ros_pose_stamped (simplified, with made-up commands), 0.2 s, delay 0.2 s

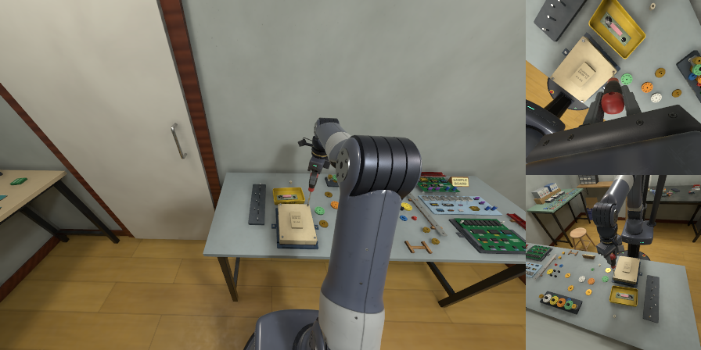R 579 -50 1025, 1 0 -100, 89 -46 1, 32. Base. Camera 26 155 1505, 77 1 -64, 2 -100 0
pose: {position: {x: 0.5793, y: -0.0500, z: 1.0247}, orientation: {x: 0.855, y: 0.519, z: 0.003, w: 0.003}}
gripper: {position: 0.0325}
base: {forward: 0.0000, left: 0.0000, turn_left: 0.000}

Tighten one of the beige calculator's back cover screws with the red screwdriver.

pose: {position: {x: 0.5800, y: -0.0521, z: 1.0202}, orientation: {x: 0.997, y: 0.078, z: 0.004, w: 0.000}}
gripper: {position: 0.0234}
